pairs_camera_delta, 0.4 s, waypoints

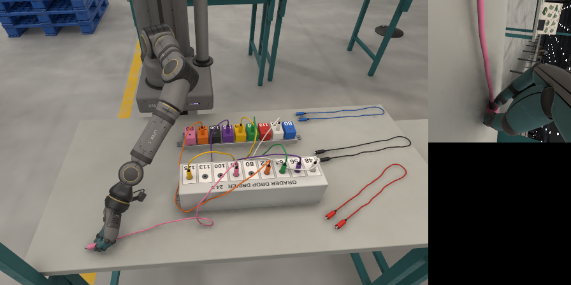R -318 277 762, -69 63 37, 24 68 -69, 1, tips 12 30 105, 13 50 106, 6 37 55. Base. Camera 748, -1 -69 -72

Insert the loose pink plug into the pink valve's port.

position x=-1 y=-24 z=-24 rotation rx=+0.2 ry=+0.0 rz=+0.0 grip=-1 thumb thumb_x=+1 thumb_y=+8 thumb_z=-3 index index_x=+1 index_y=-9 index_z=-3 middle middle_x=+0 middle_y=+1 middle_z=-1 | base forward=+0 left=+0 turn_left=+0.0
